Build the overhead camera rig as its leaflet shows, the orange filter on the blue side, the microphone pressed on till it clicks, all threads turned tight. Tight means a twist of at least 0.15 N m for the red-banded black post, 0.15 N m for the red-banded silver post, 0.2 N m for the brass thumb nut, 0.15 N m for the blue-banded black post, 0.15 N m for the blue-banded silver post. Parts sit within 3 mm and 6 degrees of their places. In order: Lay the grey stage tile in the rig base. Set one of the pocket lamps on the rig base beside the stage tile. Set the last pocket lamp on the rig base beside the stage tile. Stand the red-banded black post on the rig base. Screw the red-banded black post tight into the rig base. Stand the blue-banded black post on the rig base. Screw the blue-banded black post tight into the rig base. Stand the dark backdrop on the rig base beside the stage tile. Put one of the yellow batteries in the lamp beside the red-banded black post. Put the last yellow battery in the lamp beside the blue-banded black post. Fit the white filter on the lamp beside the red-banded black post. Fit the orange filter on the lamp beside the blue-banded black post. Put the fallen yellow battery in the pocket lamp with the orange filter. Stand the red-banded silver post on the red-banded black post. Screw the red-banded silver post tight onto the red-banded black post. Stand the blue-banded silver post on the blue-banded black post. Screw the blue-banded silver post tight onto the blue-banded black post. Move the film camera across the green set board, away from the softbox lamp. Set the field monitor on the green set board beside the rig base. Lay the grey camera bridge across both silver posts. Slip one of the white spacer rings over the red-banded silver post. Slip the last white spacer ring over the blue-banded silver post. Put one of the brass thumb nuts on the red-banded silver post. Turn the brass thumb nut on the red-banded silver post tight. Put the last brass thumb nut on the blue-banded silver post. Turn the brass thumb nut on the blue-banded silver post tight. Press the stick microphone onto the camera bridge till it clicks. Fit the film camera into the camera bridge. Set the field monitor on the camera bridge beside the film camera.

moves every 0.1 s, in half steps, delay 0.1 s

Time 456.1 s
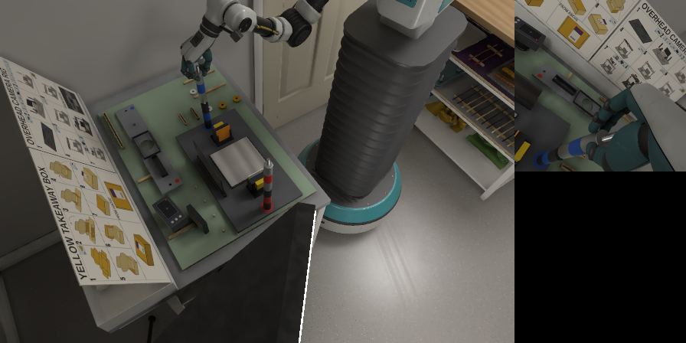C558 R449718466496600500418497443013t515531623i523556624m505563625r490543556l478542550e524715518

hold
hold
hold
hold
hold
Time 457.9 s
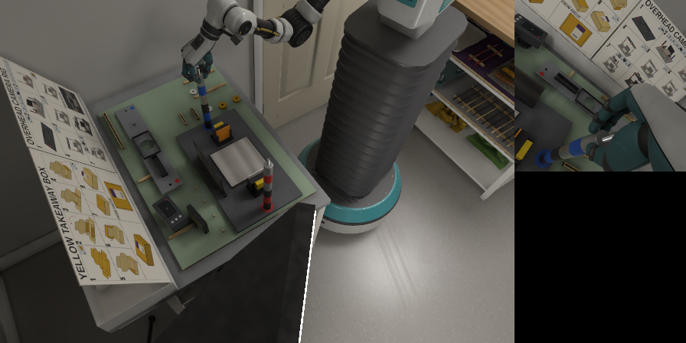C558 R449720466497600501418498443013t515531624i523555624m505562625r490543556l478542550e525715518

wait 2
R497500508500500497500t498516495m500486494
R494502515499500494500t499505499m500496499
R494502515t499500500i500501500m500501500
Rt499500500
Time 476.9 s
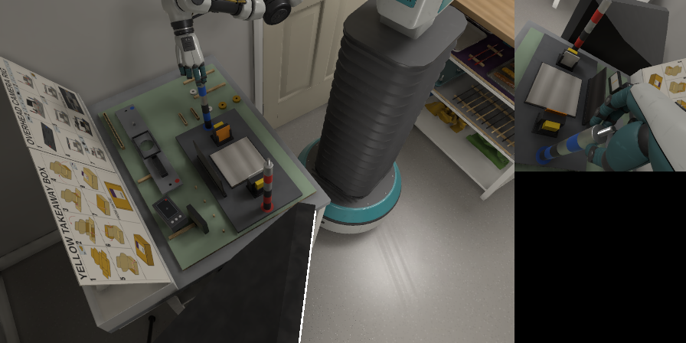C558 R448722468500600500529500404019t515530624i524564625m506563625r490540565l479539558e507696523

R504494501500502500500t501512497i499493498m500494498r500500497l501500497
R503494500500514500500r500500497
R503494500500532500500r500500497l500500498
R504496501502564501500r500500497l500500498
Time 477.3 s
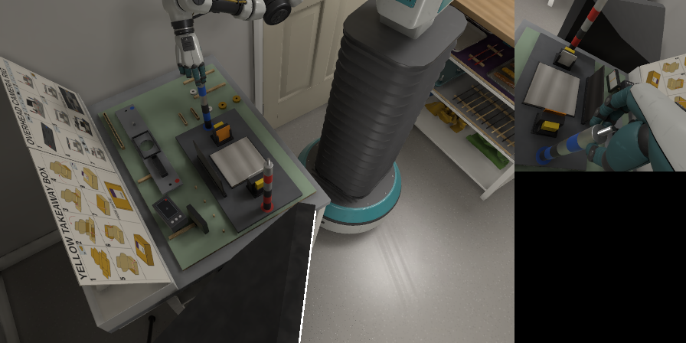C558 R448722468500600500523500403018t515530624i524564625m506562625r491540561l479539555e507697523

R504496501502594501500
R504496501500612500500m500495498r499501498l500501498
R504496498498618499500
R502496497500622500500
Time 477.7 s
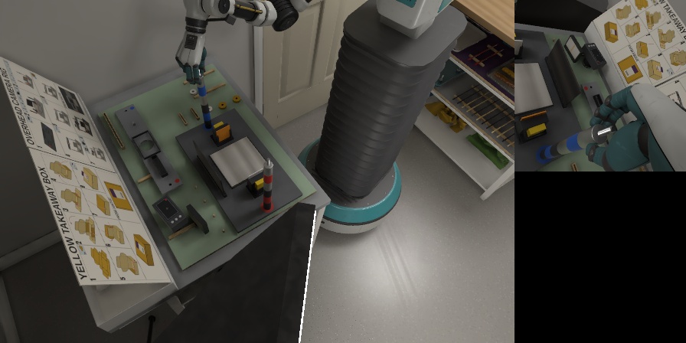C558 R448722468500600500460500408018t515530624i524564625m506563625r490540558l479540553e514708529

R502496497500622500500r500501499l500501499
R503496500502622501500
R501496498502624501500
R501496498503622500500i499495499r500501499l500501499
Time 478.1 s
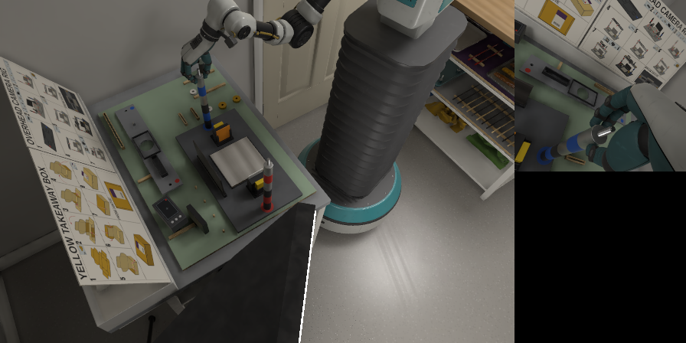C558 R448722468500600500405500468018t514530624i524563625m507562625r490541557l478541552e525716517

R501496498501622498500
R501496498503608500500
R501494498503592500500t503510497i499496499m500497499r500501500
R500494500502534501500t502504499i500499500m500499500
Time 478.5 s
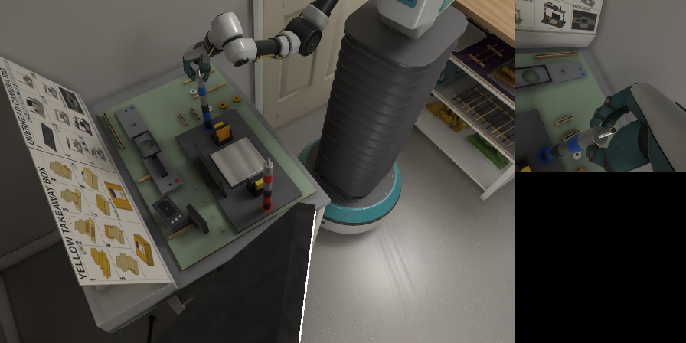C558 R448722468500600500410500544018t513529624i524563625m507562625r490542556l478542551e530709500

R500496500500472500500t501500500i500501500m500501500r500499500
R502496501500418500500t501498500i500503500m500503500r500499500
R503496502501392498500t501497500i500505500m500504500
R503498502502380501500
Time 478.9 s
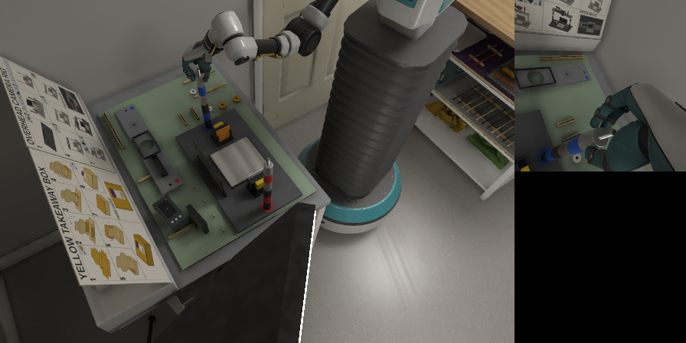C558 R448722468500600500403500522023t514526625i523565625m507564625r490542556l478542551e530710501

R503498500500376500500
R504498498500376500500m500501500r500500501l500500501
R504496498500376500500m500501500r500499504l501498503
R506496499500378500500m500501500l501497504
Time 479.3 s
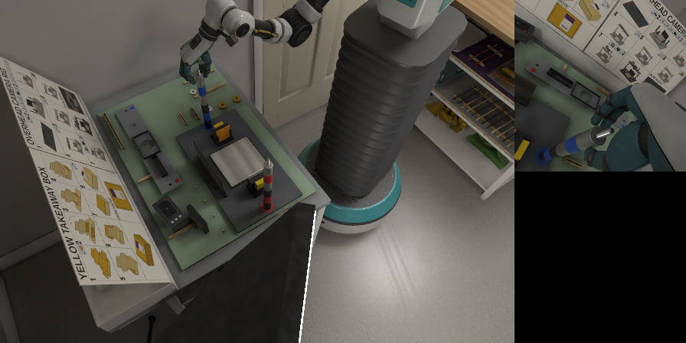C558 R448722468499600501418500443028t514525624i524568625m507567625r490542557l478542551e524715518

R506494499498376499500t501501500m500501500r500499506l500499503
R504494501498378499500l500500502
R503496500498382499500t501503500i500498500m500498500r500500505l501499505
R503496500498402499500t500506500i500495500m500495500
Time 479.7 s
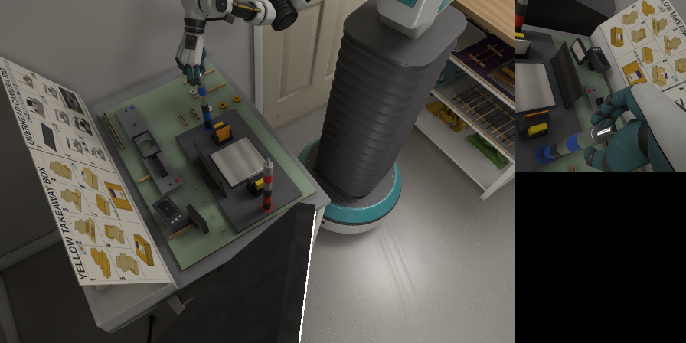C558 R448722468499600501486501401027t515525624i524568625m507568625r490540563l478540556e513707529

R506496499498432499500
R507496500498474499500t500504499i500499500m500499500
R504496501498512499500t500507498i499497499m500499499r500500498l500501498
R503496502500554500500t501512496i499495498m499496498r500500497l500500497
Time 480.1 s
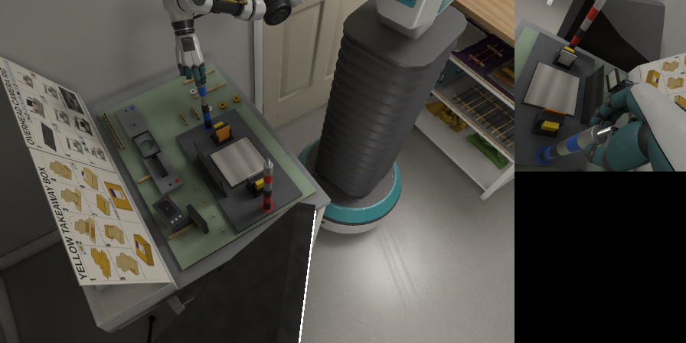C558 R448722468500600500524500403020t515529625i524565626m507564625r490540566l479539559e507697523

R503496502502588501500l501500497
R503496500500610500500t502512497i499493498m500495498r500500497l501500497
R504496498500620500500t502511497r500500497
R502496497500622500500l500500498
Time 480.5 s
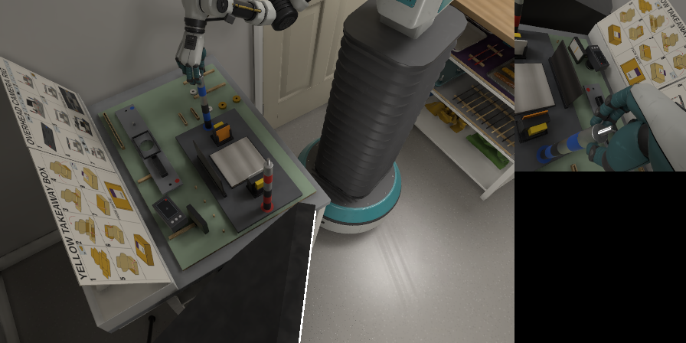C558 R448722468500600500464500407018t515531624i524565625m506563624r491540562l480539555e513708529

R502496497500622500500r499500497l500500498
R502496497500622500500
R501496498502622501500r500501497l500501498
R501496498503620500500
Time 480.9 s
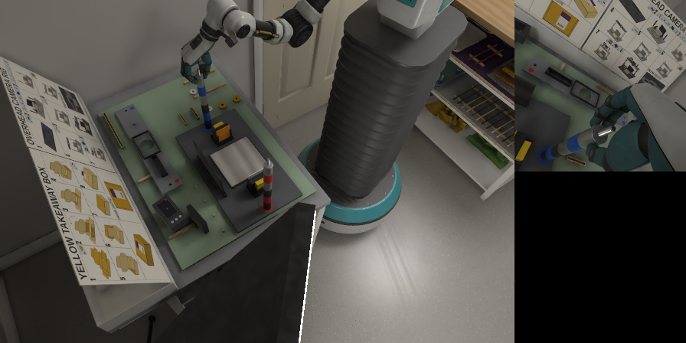C558 R448722468500600499406500465018t514530624i523564625m506563624r490540559l479539553e525716518

R501496498503620500500
R501494498503612500500t503513497i499495499r500501499l500501499
R501494498503598500500t503512497m500497499
R500494500502546501500t502506499i500498500m500499500
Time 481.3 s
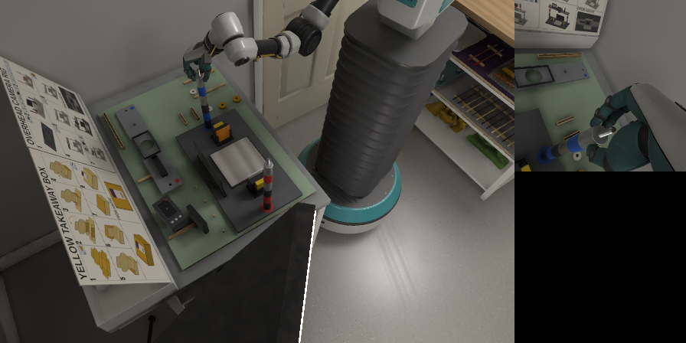C558 R448722468500600500409500542018t514530624i523563625m506562624r490541557l479541551e530710501

R500494500502482501500t501500500i500501500m500501500r500499500l500499501
R502496501500428500500t501498500i500503500m500502500
R502496501501396498500t501498500i500504500m500503500
R502498501501382498500i500502500
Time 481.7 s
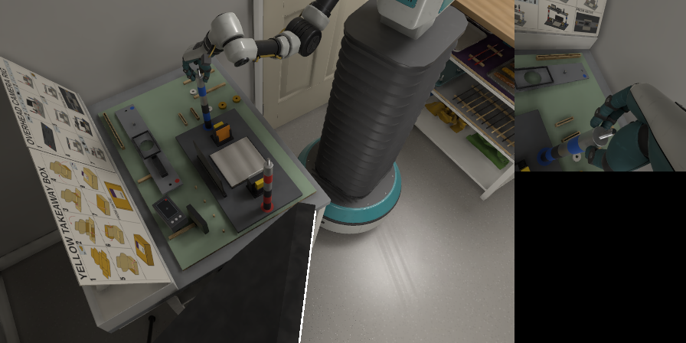C558 R448722468500600500403500526023t514527625i523565625m507564624r491541557l478540552e530710501

R503496500500378500500
R504496501500376500500
R506496499500374500500t499500499
R504498498500376500500
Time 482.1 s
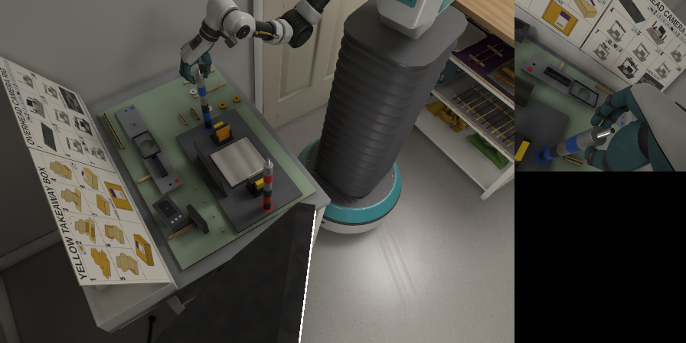C558 R448722468500600501415500447025t514526624i523566625m506566624r491541557l478540552e525715517

R504496498498376499500t500499500i500501500m500501500r500500503l500500502
R504494501498378499500m500502500r500499504l500500503
R504494501498380499500t501500500r500500507
R503494500497396500500t501505500i500496500m500497501r499500506l501499506
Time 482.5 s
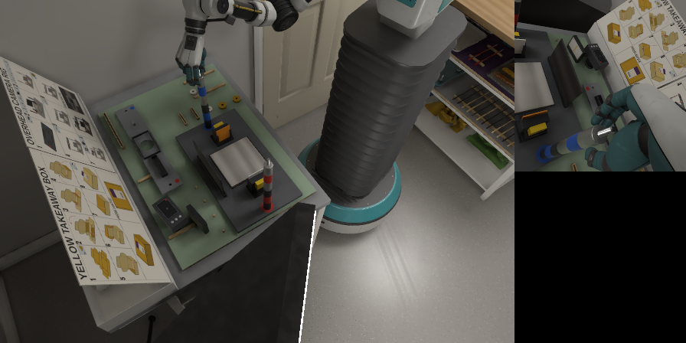C558 R448722468499600501483501402027t514525624i523567625m507567624r491540560l478540554e513708528

R504494498497426498500
R506494499498458499500i500496500m500496500r500500502
R506494502498482499500i500499500m500500499
Rt501507498i500497499m500499499r500500498l500501498
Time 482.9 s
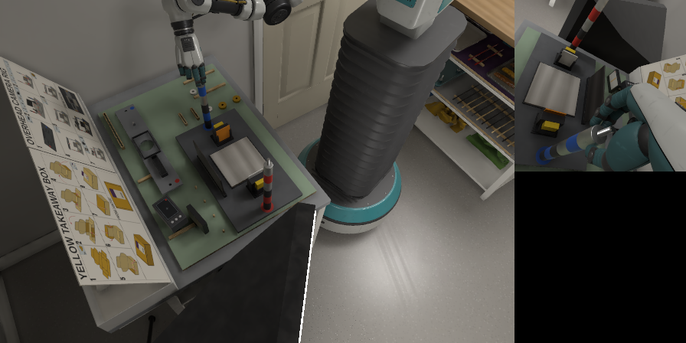C558 R448722468500600500528500404021t515528624i524564626m506564625r490540566l479539560e507697523

R503496502500500500500t501512496i499495498m500497498r500500497l501500497
Rt501511497i499494498m499496499r500500497l501500497
R504496498500502500500t501511497i499493498m499494498r500500497l501500497
R504496498500516500500r500500497
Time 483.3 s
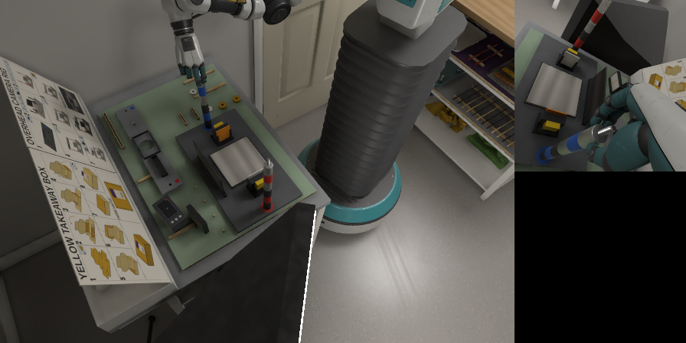C558 R448722468500600500529500404018t515531624i524565625m506564624r490540563l479539557e507696523

R503496500500534500500i499493498m500496499r500500497l500500498
R504496501502568501500r500500497l500500498
R504496501502596501500
R504496501500614500500r500501498l500501498
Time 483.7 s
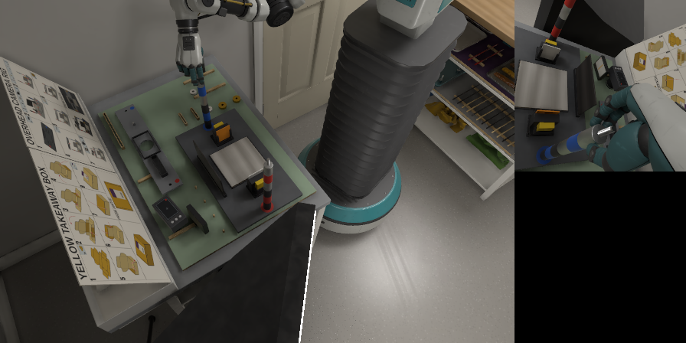C558 R448722468500600500496500400018t514530624i524564625m506563624r490540559l479539554e509701526

R503496500500618500500
R502496497500622500500
R502496497500622500500r499501499l500501499
R501496498500622500500
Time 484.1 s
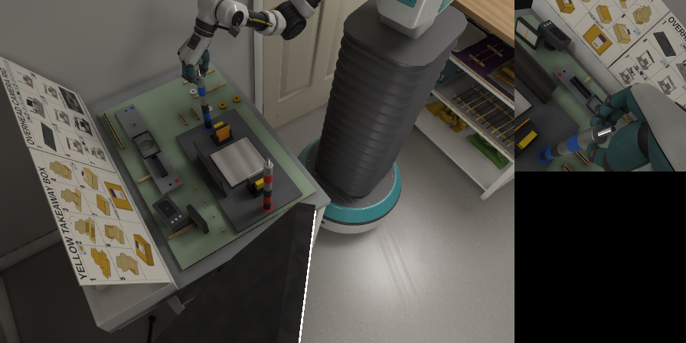C558 R448722468500600500425500434018t514530624i524563625m506562624r490541558l479540552e520714525

R501496498503620500500
R501496498503622500500t503512497r500501499l500501499
R501496498503620500500
R500496500503608500500
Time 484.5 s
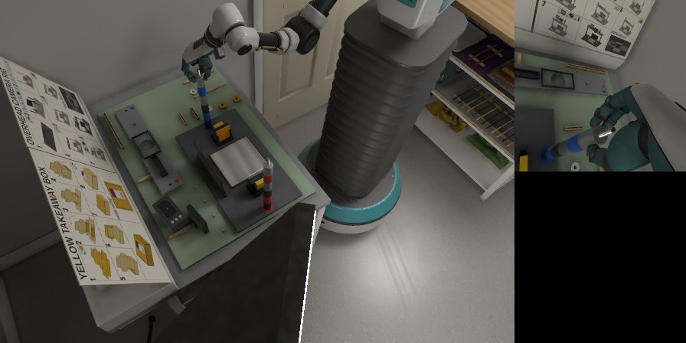C558 R448722468500600499401500512018t513530624i524563625m506562624r490542557l478542551e529714507

R500496500503586500500t503510498i499496499r500501499
R500496500502528501500t501504500i500499500m500499500r500501500
R502496501500464500500t500499500i500501500m500501500r500499500
R502496501501414498500t501498500i500503500m500503500
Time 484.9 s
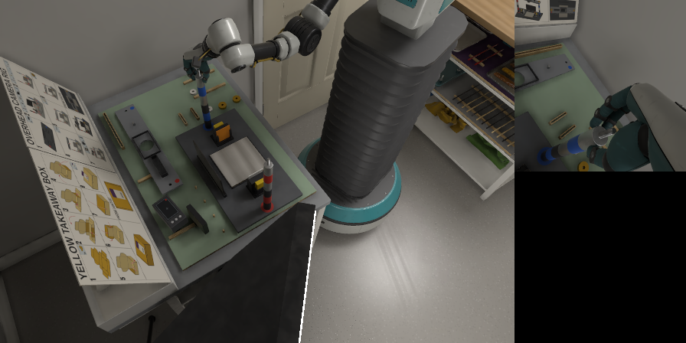C558 R448722468500600500414500551019t512528624i524563625m506562625r490543556l478542551e529706497

R502498501501390498500t501498499i500504500m500503500
R503498500500380500500
R504498501500376500500
R504496501500374500500
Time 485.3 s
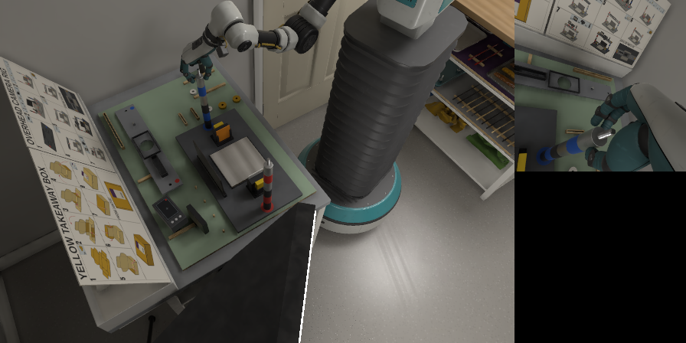C558 R448722468500600500402500480026t514525624i524567625m506565625r490541556l478542551e529715509

R504496498500376500500
R504496498500376500500m500502500r500499502l500498504
R504494498498376499500t501500500i500501500r500499506l500499503
R504494501498380499500t501500501l501498505
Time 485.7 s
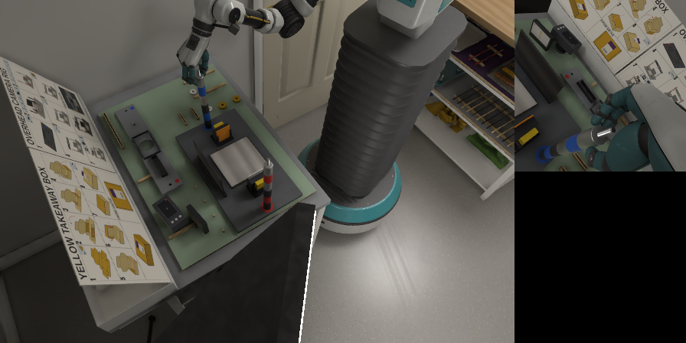C558 R448722468499600501450501413026t514526624i524567625m506567625r490541558l478541553e518712526

R504494501498382499500t501502501i500498501m501498501r500500507l501498506
R504494501497404500500t501504501i500496501m501496501l501499505
R506494499496434499500t501505500i500495500m500496500
R504496501498478499500t501505499i500497499
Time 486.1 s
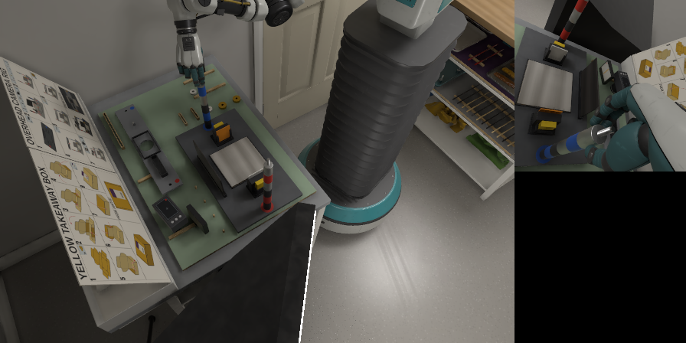C558 R448722468499600500519500402022t515528625i524565626m507565626r490540565l479539559e508700525

R504496501500516500500t500509497i499495498m500497498r500500498l500500498
R503498502500560500500t501514496i499494498m500495498r500500497
R503498502500592500500r500500497l501500497
R504496501500612500500t502512497i499494498r500500497
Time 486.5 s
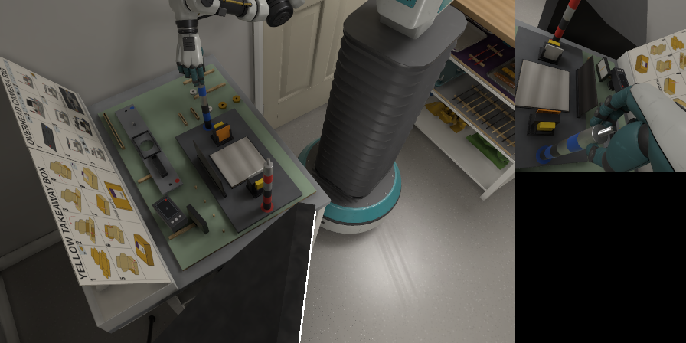C558 R448722468500600500500500400018t514530624i524564625m506563625r490540563l479539557e509701526

R504496498500618500500i499493498r500500497l501501498
R502496497500620500500m500495498r500500497l500500498
R501496498500622500500
R501496498500622500500r500501497l500500498
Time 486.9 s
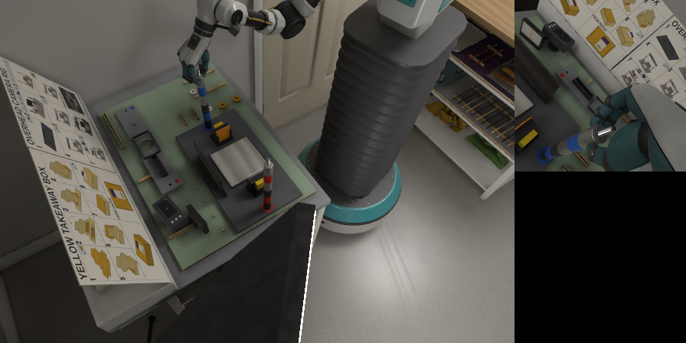C558 R448722468500600500428500431018t514530624i524564625m507563625r490540560l479540555e520713526

R501496498500622500500
R501496498503622500500
R501496498503622500500t503513497i499495499r499501498l500501498
R501496498503612500500
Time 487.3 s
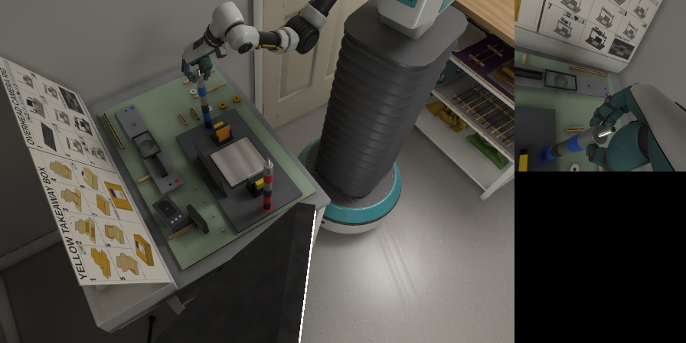C558 R448722468500600499400500508018t514530624i524563625m507562624r490541558l479540553e529715508

R500496500503594500500t503512497r500501499
R500496500503540500500t502505498i500498499m500498499l500500501
R500496500502476501500t501500500i500501500m500501500r500499501
R502496501500422500500t501498500i500503500m500503500r500499501
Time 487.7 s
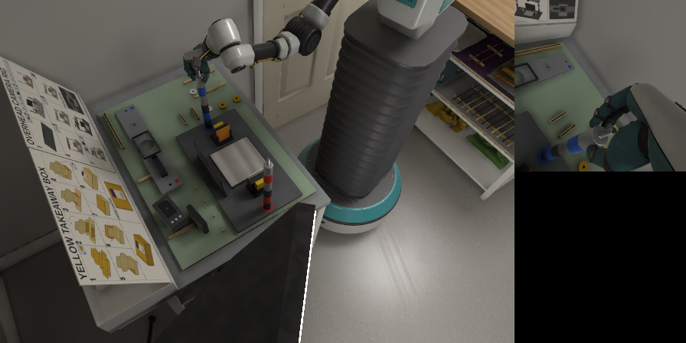C558 R448722468500600500414500552019t513528624i524563625m507562624r490542557l478541552e529706497

R502496501501394498500t500497500i500505500m500504500
R503498502501380498500l501499500
R503496500500376500500t500499500
R504496498500376500500
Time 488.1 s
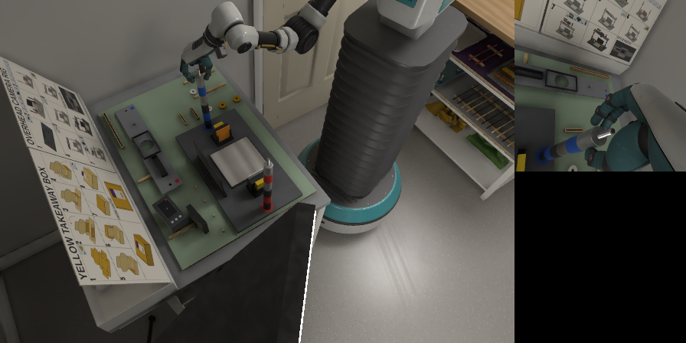C558 R448722468500600501401500484027t514525624i524567625m507566624r490541557l479540552e529714509

R504496498500374500500m500501500r500500502l500500502
R506496499500376500500m500501501r500501504l500499505
R506494499498376499500t501500500m500501501r500499505
R504494498498376499500l500500502
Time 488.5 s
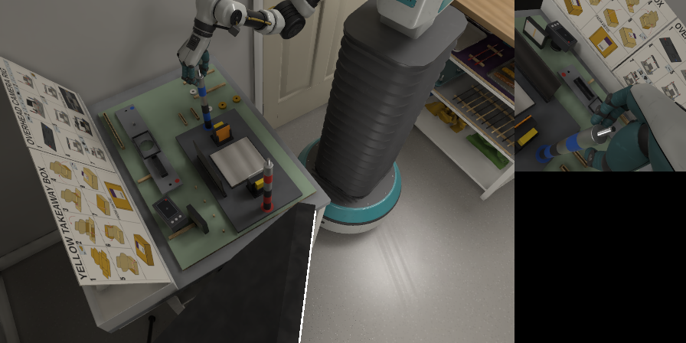C558 R448722468499600501445501416028t514525625i524568625m507568625r490541561l478539556e519713526

R503496500498378499500t501502500m500499500r500499505l500500503
R503494500496398499500t500506500i500496500m500495500
R506492499496428499500t500506500
R506492499498460499500t500504500i500496500
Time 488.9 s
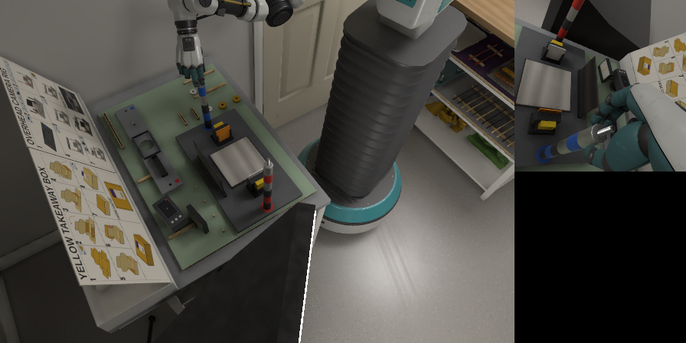C558 R448723468500600500518500402022t515528625i524566625m507565625r490540566l478539559e509700525

Rt500503499i499500500m500499499
R504494501t501508497i499498499m499497498r500500498l501501498
Rt501513496i499496499m499495498r500500497
Rr500500497l501501497
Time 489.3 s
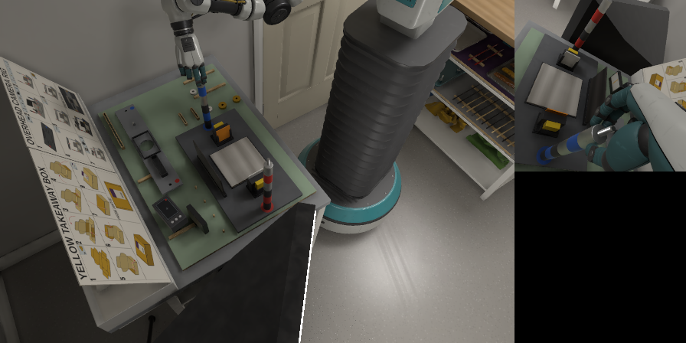C558 R448722468500600500529500404019t515530624i524565625m506563625r490540565l479539558e507696522

R504496501500504500500i499494498m500494498r500500497
R504496501500518500500r500500497l500500498
R503496500500538500500t501512497r500500497l500500498
R503496500502570501500r500500497l500500498
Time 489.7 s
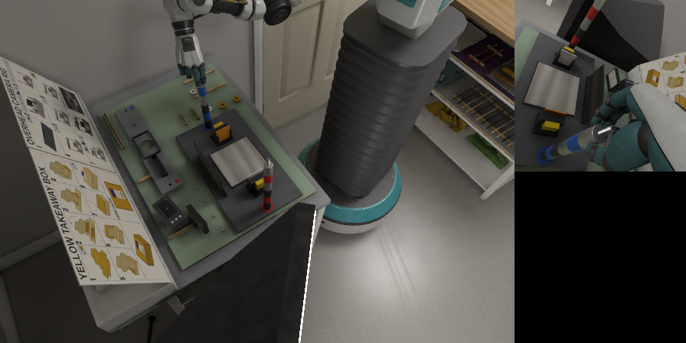C558 R448722468500600500521500402018t514531624i523564625m506563625r490540561l479540555e507697523

R504496501502598501500
R504496501500614500500r500501497l500501498
R503496500500620500500
R502496497500622500500
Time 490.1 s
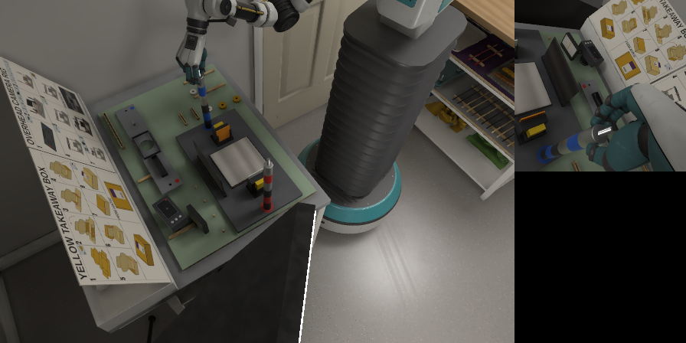C558 R448722468500600500456500410018t514531624i523564625m506563625r491540558l479541553e514709529

R502496497500622500500r499501499l500501498
R501496498502620501500
R501496498502620501500
R501496498503622500500i500495499r500501499
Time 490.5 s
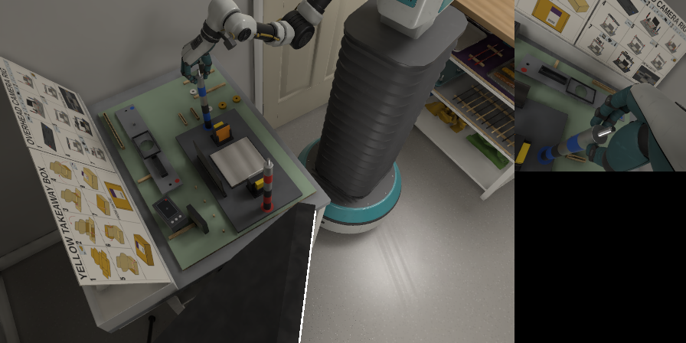C558 R448722468500600500404500472018t514530624i523564625m506562625r490541557l478542551e526716516

R500496500503620500500
R500496500503606500500
R500496500502582501500t502510497i499497499m500497499r500501500
R500496500502522501500t501504499i500499500m500499500r500501500
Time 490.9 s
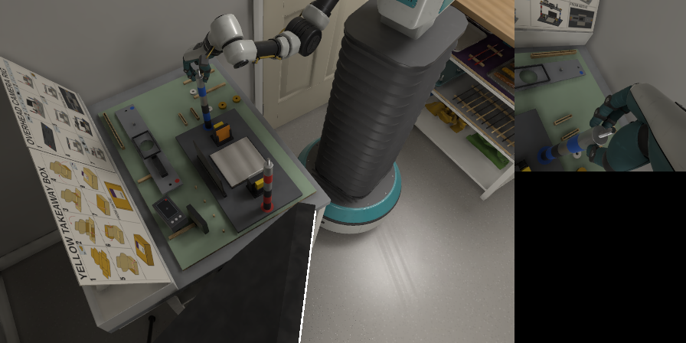C558 R448722468500600500412500547018t513530624i524563625m506562625r490542556l478542551e530709500

R502496501501460498500t501499500i500502500m500501500r500499500
R502496501501410498500t501498500i500504500m500503500r500499500
R502496501501388498500t500498500i500505500m500504500
R503498502500380500500i500501500
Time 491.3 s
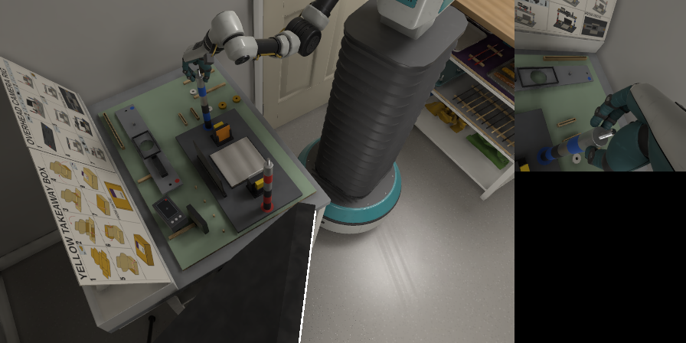C558 R448722468500600500402500518024t514526625i524566625m506564625r490542556l478542551e530711502

R504496501500376500500
R504496498500376500500
R504496498500374500500t501499500i500501500m500501500r500499502l500499502
R506498499498376499500r500499504l501498505
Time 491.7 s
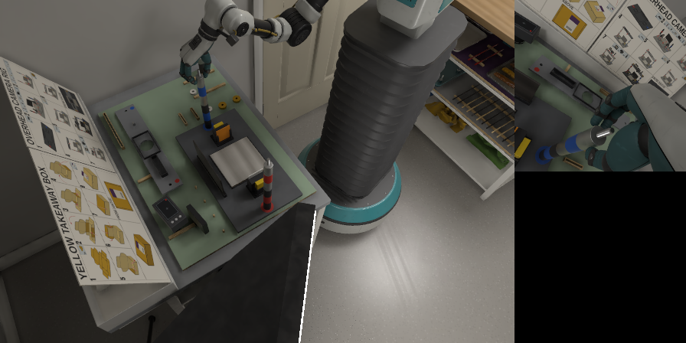C558 R448722468500600501420500440025t513526624i524566625m506567625r490542556l478542551e524715519

R504496501498376499500i500502501m500501500r500499507l500499504
R503494500498380499500t501500500l500499502
R503494500498384499500t501506500i500497500m500496500r500500505l500499505
R504494498496408499500i500495500
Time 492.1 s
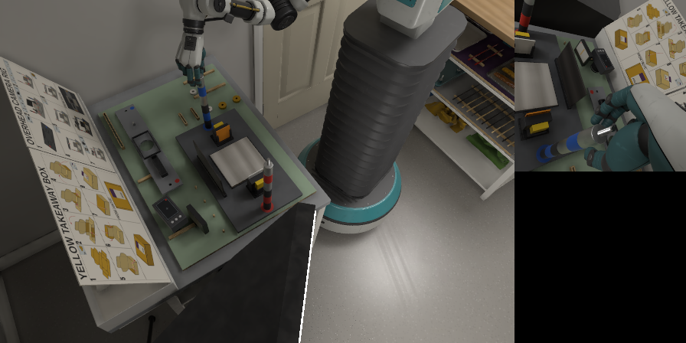C558 R448723468499600501490501400027t515525624i524568625m506568625r490540563l478540555e512706528

R506494499496440499500t500501500i500499500m501500500r500500502
R504496501498482499500t500505498i499498499m500499499l501500500
R504496501500520500500t500510497i499496499m500497499r500500497l501501498
R503496502502562501500t501513496i499494498m499495498
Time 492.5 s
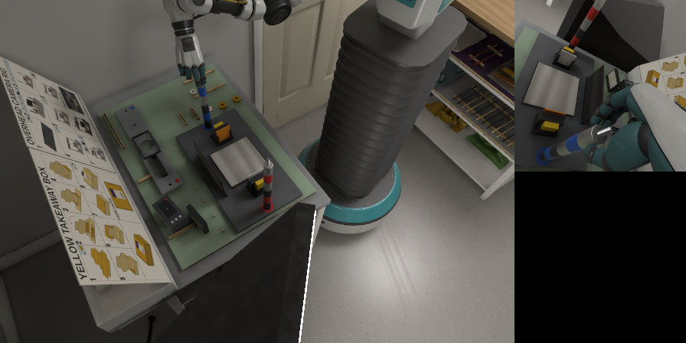C558 R448723468500600500523500403020t515529624i523565625m506565625r490540566l479539559e507697523

R504496501502594501500r500500497l501500497
R503496500500612500500t502511497r500500497l500500498
R504496498500620500500i499494499m500496499l500500498
R502496497500622500500r500500497l500500498
